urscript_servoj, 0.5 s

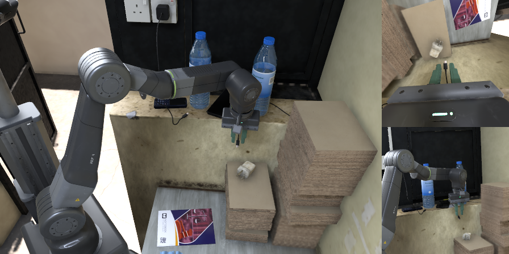R joints -79 34 62 7 77 126, 211 558 355, -9 13 -99, -75 -66 -1, 20. Torso joints 472. Camera 680 -18 1013, -60 48 -64, 63 78 -1
servoj([-1.3730, 0.5976, 1.0892, 0.1186, 1.3481, 2.2012])
rq_move(208)
set_torso([0.472])

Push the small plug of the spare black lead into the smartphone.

servoj([-1.3644, 0.6240, 1.1014, 0.1533, 1.3189, 2.1763])
